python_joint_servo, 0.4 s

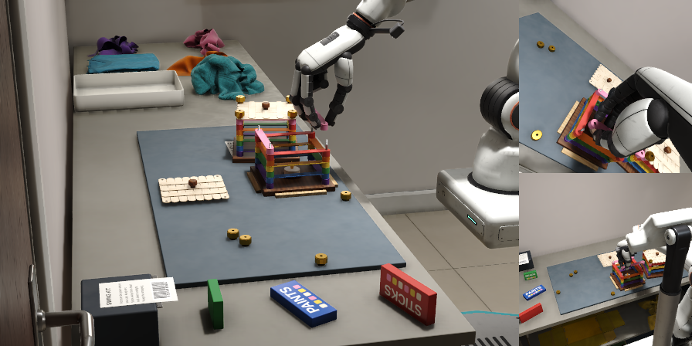R joints 0 -22 128 -12 42 -11, 504 13 168, 1 -3 -100, 100 1 1, 12, tips 21 50 177, 34 83 178, 9 83 178, -14 60 80, -31 59 72. Torso joints 374. Base. Camera 981 1706 711, -18 -92 -36, -98 20 0
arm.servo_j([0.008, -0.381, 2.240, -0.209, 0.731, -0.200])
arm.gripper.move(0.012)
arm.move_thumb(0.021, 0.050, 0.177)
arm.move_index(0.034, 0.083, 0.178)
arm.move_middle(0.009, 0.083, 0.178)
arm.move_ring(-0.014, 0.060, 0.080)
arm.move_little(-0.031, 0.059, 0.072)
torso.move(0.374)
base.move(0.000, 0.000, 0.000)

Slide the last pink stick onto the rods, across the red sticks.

arm.servo_j([0.011, -0.381, 2.238, -0.194, 0.739, -0.207])
arm.gripper.move(0.000)
arm.move_thumb(0.022, 0.061, 0.173)
arm.move_index(0.033, 0.078, 0.177)
arm.move_middle(0.008, 0.078, 0.177)
arm.move_ring(-0.014, 0.060, 0.079)
arm.move_little(-0.030, 0.059, 0.072)
